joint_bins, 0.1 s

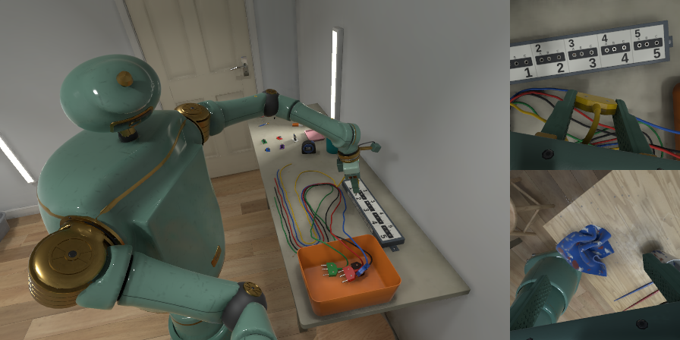R joints 55 -18 58 110 54 157 38, 387 -418 207, 0 0 -100, 0 -100 0, 110. L joints 76 60 -86 88 96 -80 55, 521 394 158, 22 3 -98, 2 -100 -2, 44. Torso joints 421. Base. Camera 453 -424 839, -28 76 -59, 96 24 -14

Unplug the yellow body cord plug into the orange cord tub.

127 128 128 128 128 128 128 255 130 121 125 134 126 125 134 79 128 128 128 128
